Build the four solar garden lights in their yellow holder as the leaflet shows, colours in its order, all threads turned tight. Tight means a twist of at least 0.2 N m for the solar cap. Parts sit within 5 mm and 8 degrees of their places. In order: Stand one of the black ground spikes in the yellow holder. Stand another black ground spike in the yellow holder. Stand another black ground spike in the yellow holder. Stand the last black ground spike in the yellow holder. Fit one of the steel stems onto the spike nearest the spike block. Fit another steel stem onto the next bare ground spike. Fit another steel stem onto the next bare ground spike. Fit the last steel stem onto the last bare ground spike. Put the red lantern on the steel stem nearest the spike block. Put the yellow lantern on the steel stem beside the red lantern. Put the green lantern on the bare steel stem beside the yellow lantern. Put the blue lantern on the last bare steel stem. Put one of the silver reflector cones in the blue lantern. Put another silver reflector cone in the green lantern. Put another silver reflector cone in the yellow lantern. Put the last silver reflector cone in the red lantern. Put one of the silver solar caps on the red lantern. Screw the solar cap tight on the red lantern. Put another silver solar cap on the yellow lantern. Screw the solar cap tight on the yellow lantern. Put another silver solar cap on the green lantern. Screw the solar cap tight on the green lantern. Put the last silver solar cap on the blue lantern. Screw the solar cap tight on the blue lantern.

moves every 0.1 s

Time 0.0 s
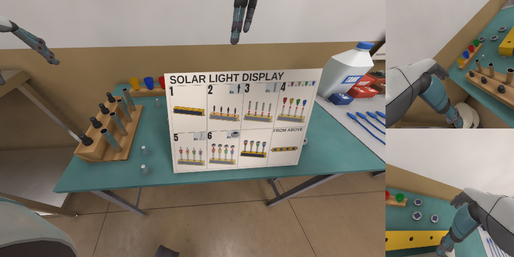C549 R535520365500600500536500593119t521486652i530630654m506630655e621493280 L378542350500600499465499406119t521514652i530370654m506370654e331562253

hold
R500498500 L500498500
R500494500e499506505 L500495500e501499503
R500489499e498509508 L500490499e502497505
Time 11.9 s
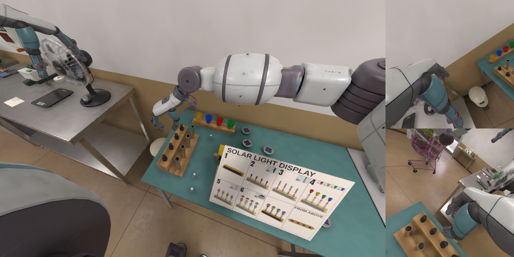C549 R474611354500600500400500499035t522529653i534584655m509586655e601539313 L387548372501600499465500406119t521514652i530370654m506370654e343577282

R501551500t500501500i500499500m500498500e497528501
R500543500t500504500e497524500
R500534500t500504499i500499499m500498499e497519500
R500523499t501514497i499494498m500493498
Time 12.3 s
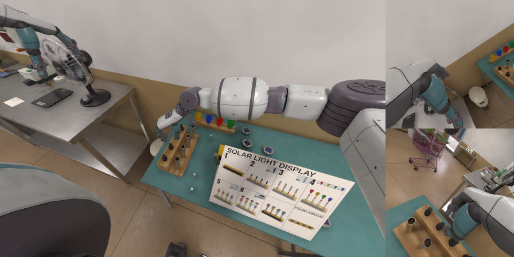C549 R474630354500600499400500499030t522532653i534582655m509583654e599550313 L386548372501600499465500406119t521514652i530370654m506370654e343577282

R500515499t500501500i500501500m501500500
R499506500m500502501
R500503500
hold
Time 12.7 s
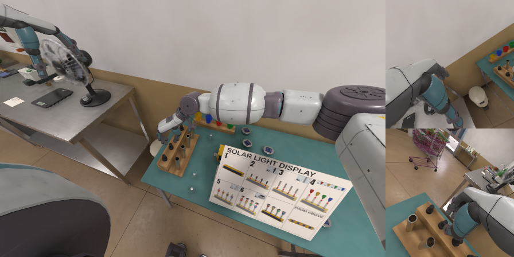C549 R474634353500600500400500499028t522534653i534583654m509583654e599552313 L386548372501600499465500406119t521514652i530370654m506370654e343577282

hold
hold
R497511502t500502500i500497500m500498500
R495523504t500503500i500499500m500499500
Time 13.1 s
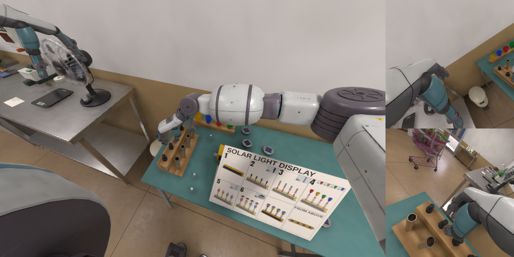C548 R473638354500600500400500499027t522534653i534582655m509582654e598554313 L386548372501600499465500406119t521514652i530370654m506370654e343577283

R496528504t500500501e492516501
R499523503t499500500i500499500e496511500
R501514500t500504499i500497499m500497499
R500506498t500501500i500499500m501500500
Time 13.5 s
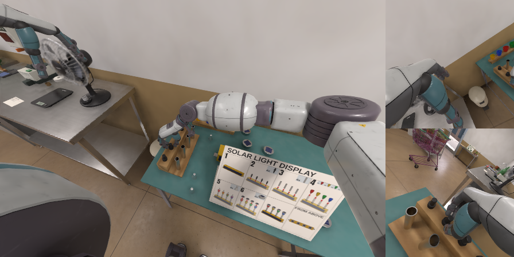C549 R473646354500600499400500499023t521537653i534580654m509580654e596559313 L386548371501600499465500406119t521514652i530370654m506370654e343577282

Rt501505499i500499499m500498499
Rt500499501i500501501m500500501
Rt500502501i500497501m500496501
Rt500502501
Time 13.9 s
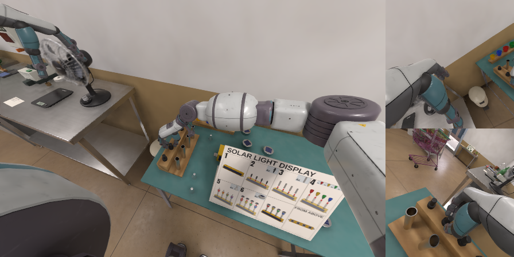C549 R472646355500600500400500499021t522538653i534579655m509579655e596559313 L386548372501600499465500406119t521514652i530370654m506370654e343577282

Rt500505500i500494500m500495500
Rt500506500i500493500m500494500
Rt500505500i500493500m500494500
Rt500500499i500499500m500494500
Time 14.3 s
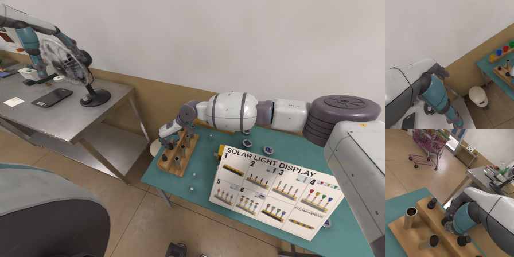C549 R472646355500600500400500499011t521542654i534574656m509572655e596559313 L386548372501600499465500406119t521514652i530370654m506370654e343577282

Ri499500499m500494500
Rt500505499i499495499m500499499
Rt500510498i499492498m500499498
R500497500t501513498i499491498m500498498
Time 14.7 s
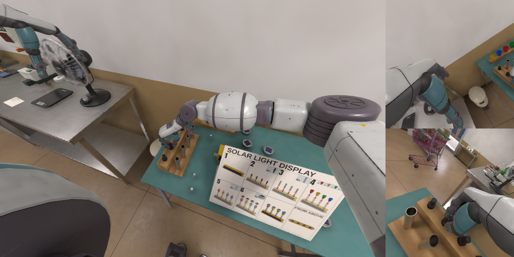C549 R472646355500600500400500499009t521542653i534573656m509571654e596559313 L386548372501600499465500406119t521514652i530370654m506370654e343577282

R500483500i499493498
R500467500m499496498e505479501
R501458500t502511497i498492497m499495498e506473501
R502458500i498490497e507474500
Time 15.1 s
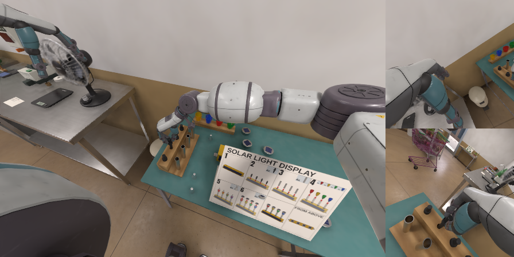C549 R473632355500600500400500499006t520544653i535574656m508567653e598552313 L386548372501600499465500406119t521514652i530370654m506370654e343577282

R509456499t503505498i498492497m500501500e512475496
R520454499t503506498i498491497m500501500e521474491
R534460498t503508498e531479485
R546473495t503510497i498491497m500499499e539488479
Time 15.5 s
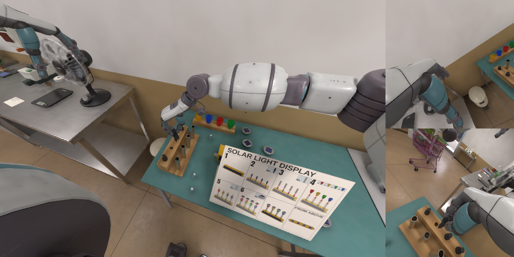C549 R483614354500600500400500499007t520543653i534573656m508568653e606541310 L386548372501600499465500406119t521514652i530370654m506370654e343577282

R553484495t504511497m500498499e543495473
R557493495t504512497i498490497e542499470
R557501495e541504469
R557505495e538507468
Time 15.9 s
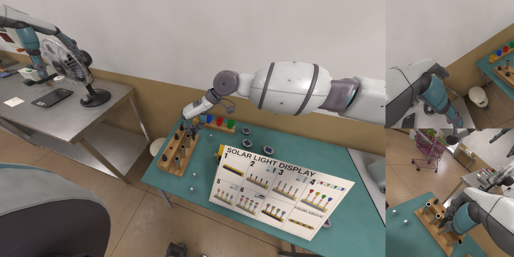C549 R507611351500600501400500499005t520545653i535574656m508566652e624540297 L386548372501600499465500406119t521514652i530370654m506370654e343577282

R556509495i498488496e536508467
R556510495e533507466
R556516494e530510467
R555515495e528509467
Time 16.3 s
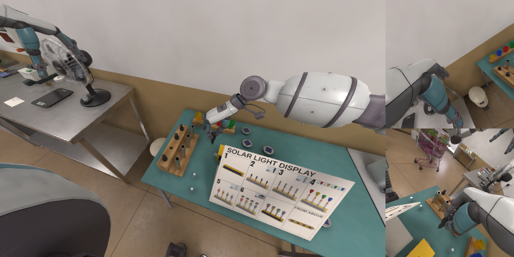C549 R531616349500600500400500499005t520545653i535573656m508566652e639544283 L386548372501600499465500406119t521514652i530370654m506370654e343577282

R552518495e524510469
R547519496500501500500e520510471
R538518497e515508477
R528518497t505507498i497490497m500501501
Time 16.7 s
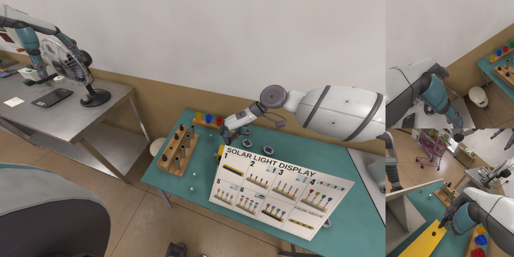C549 R549624347499600501400499499005t520545653i535573656m508566652e648549270 L386548372501600499465500406119t521514652i530370654m506370654e342577282

R516515498t505506498i497491497
R507510500t504504499m500502501
R501506500
Rt503506499i498492498
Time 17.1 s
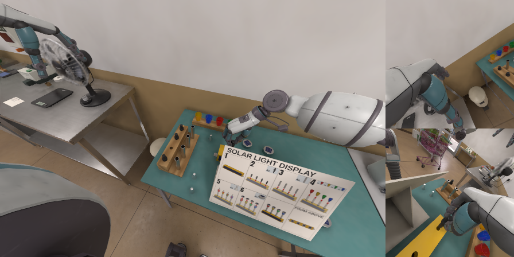C549 R552628347499600500400499500008t522542654i534573656m509568653e649551268 L386548372501600499465500406119t521514652i530370654m506370654e343577282

Rt503507498
hold
R500500500
hold
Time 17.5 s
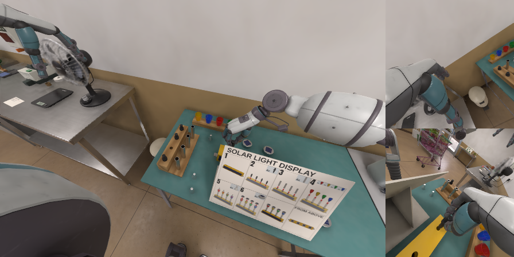C549 R552628347500600500400500500008t522542653i534573656m509568653e649551268 L386548372501600499465500406119t521514652i530370654m506370654e343577282

R500501501
R499504503500500501500
R498508505500500502500
R499514504
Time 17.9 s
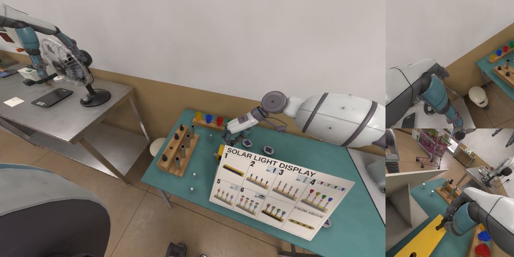C549 R552630348498600500400498500008t522542653i534573656m509568653e649553269 L386548372501600499465500406119t521514652i530370654m506370654e343577282

R500520502e497508503
R500523500e497509502
R500522500500500500500e497510502
R500522500e497511501
